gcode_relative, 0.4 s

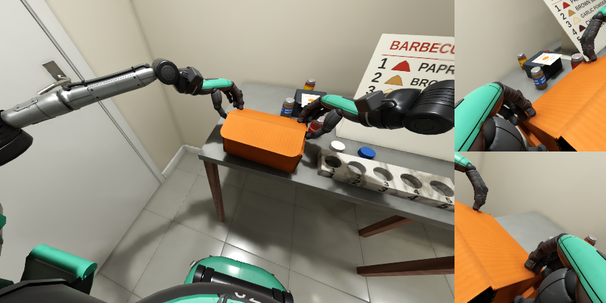R 518 -108 123, 10 39 -92, 90 35 25, 41, tips 15 19 125, 21 74 125, 4 76 126, -13 76 122, -28 78 109. L 551 112 124, 3 -41 -91, -81 53 -26, 43, tips 15 -19 125, 21 -75 126, 4 -77 125, -12 -76 122, -28 -78 109. Base. Head 14 41. Camera 143 20 413, 62 18 -76, 24 -97 -4

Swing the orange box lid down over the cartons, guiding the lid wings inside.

T1 G91 G1 X-1.1 Y-0.2 Z-1.4 A0.0 B0.2 C0.0 S42.2
T1 M100 (index) -0.6 2.5 0.4
T1 M100 (middle) 0.0 -1.1 -1.2
T2 G91 G1 X-0.8 Y-0.1 Z-2.0 A0.1 B0.2 C-0.2 S40.7
T2 M100 (index) 1.1 -1.3 0.1
T2 M100 (middle) 0.4 2.4 -0.3
